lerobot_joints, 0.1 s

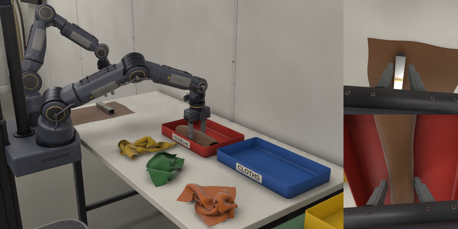R joints 22 57 16 54 -35 68 -91, 617 -367 833, 0 0 -100, 100 1 0, 54. L joints -3 25 8 107 -32 50 -60, 454 177 922, 10 0 -100, -100 0 -10, 30. Torso joints 482. Base. Camera -380 -1702 1504, 51 79 -33, 84 -55 -2
{"right_j1.pos": 21.7, "right_j2.pos": 56.8, "right_j3.pos": 15.7, "right_j4.pos": 54.4, "right_j5.pos": -35.2, "right_j6.pos": 68.5, "right_j7.pos": -91.0, "right_grip.pos": 49, "left_j1.pos": -3.1, "left_j2.pos": 25.2, "left_j3.pos": 7.8, "left_j4.pos": 107.1, "left_j5.pos": -32.0, "left_j6.pos": 50.3, "left_j7.pos": -59.6, "left_grip.pos": 27, "t1.pos": 482.4, "forward.pos": 0.0, "left.pos": 0.0, "turn_left.pos": 0.0}

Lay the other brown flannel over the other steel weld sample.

{"right_j1.pos": 21.0, "right_j2.pos": 54.7, "right_j3.pos": 16.0, "right_j4.pos": 53.7, "right_j5.pos": -34.6, "right_j6.pos": 71.3, "right_j7.pos": -91.5, "right_grip.pos": 49, "left_j1.pos": -3.1, "left_j2.pos": 25.2, "left_j3.pos": 7.8, "left_j4.pos": 107.1, "left_j5.pos": -32.0, "left_j6.pos": 50.2, "left_j7.pos": -59.6, "left_grip.pos": 28, "t1.pos": 482.4, "forward.pos": -0.1, "left.pos": 0.0, "turn_left.pos": 0.0}
